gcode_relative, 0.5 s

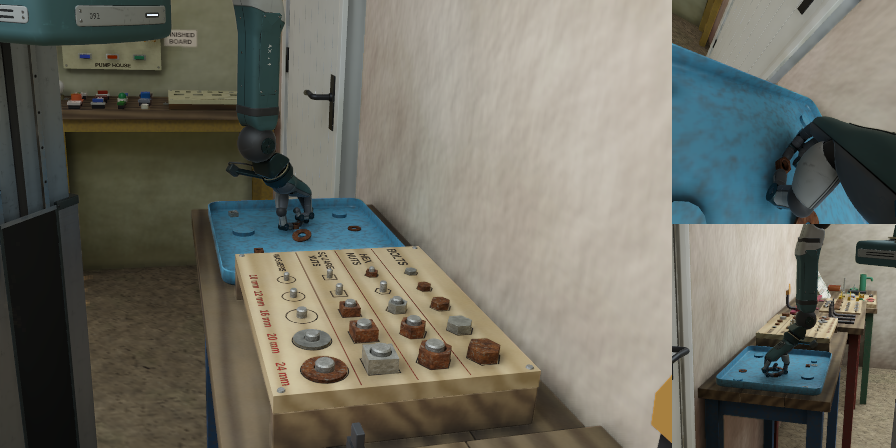R 264 441 0, 10 -3 -99, 31 95 0, 8, tips 17 30 106, 18 62 107, 7 44 73. Base. Camera 817 -826 486, -32 89 -32, 93 36 5

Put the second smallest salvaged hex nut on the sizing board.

G91 G1 X0.3 Y-0.1 Z15.7 A0.0 B0.0 C0.0 S0.0
M100 (thumb) 1.0 1.7 0.8
M100 (index) 1.0 -1.8 0.7
M100 (middle) 0.0 0.1 -4.0
